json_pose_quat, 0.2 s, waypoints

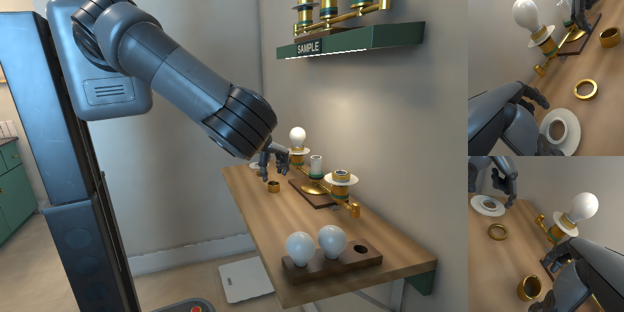R 473 -28 66, 0 0 -100, 94 34 0, 63, tips 16 7 123, 27 86 125, 6 87 125, -13 40 66. L 522 220 38, 1 0 -100, -80 60 -1, 47, tips 17 -3 123, 27 -90 124, 6 -44 74, -13 -40 66. Base. Camera 124 -769 421, 27 91 -33, 95 -31 -9
{"right": {"position": [0.473, -0.028, 0.066], "rotation": [0.000, -0.574, -0.819, 0.002], "gripper": 0.063, "thumb": [0.016, 0.007, 0.123], "index": [0.027, 0.086, 0.125], "middle": [0.006, 0.087, 0.125], "ring": [-0.013, 0.040, 0.066]}, "left": {"position": [0.522, 0.220, 0.038], "rotation": [0.002, -0.449, 0.894, -0.003], "gripper": 0.047, "thumb": [0.017, -0.003, 0.123], "index": [0.027, -0.090, 0.124], "middle": [0.006, -0.044, 0.074], "ring": [-0.013, -0.040, 0.066]}, "base": [0.000, 0.000, 0.000]}

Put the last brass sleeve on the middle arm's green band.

{"right": {"position": [0.473, -0.023, 0.058], "rotation": [0.003, -0.546, -0.838, -0.001], "thumb": [0.016, 0.006, 0.123], "ring": [-0.013, 0.040, 0.065]}, "left": {"position": [0.523, 0.219, 0.038], "thumb": [0.017, -0.004, 0.122], "index": [0.027, -0.089, 0.124]}, "base": [0.000, 0.000, -0.001]}
